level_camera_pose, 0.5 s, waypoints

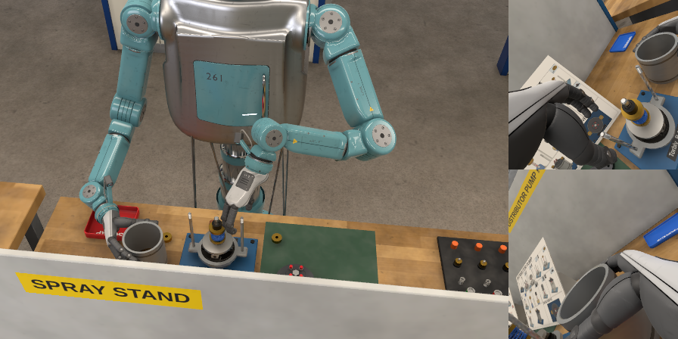R -275 1099 825, 96 6 -28, -28 0 -96, 96, tips 15 -15 122, 21 111 121, 4 104 125. L -30 999 825, 1 100 0, 53 0 85, 65, tips 15 -7 125, 24 -87 126, 6 -87 125. Base. Camera 1190, 0 71 70, 100 -1 0
R431775456596506472472500404096t500500500i500500500m500500500 L493750456501600500553500585065t500500500i500500500m500500500 B500500500

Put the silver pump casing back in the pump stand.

R431775456596506472472500404081t501544503i499472505m500482500 L521749450500600501582500557066t500501500i500499500m500499500
